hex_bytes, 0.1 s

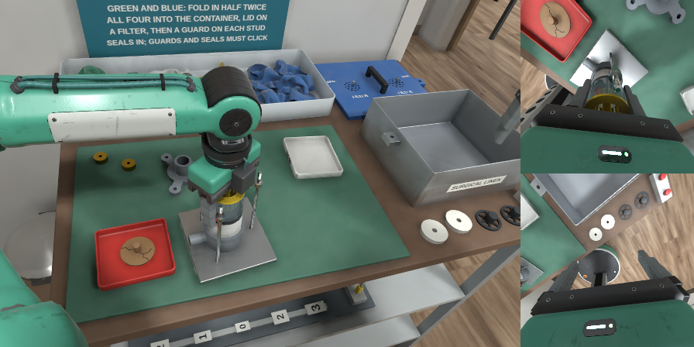R 471 332 437, 0 100 0, 99 0 -13, 110. L -3 492 390, 1 100 0, 61 0 80, 58. Base. Camera 591, 8 72 69, 99 -12 0

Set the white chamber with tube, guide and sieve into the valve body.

8008008008008008000007FD803818800800800915800800800
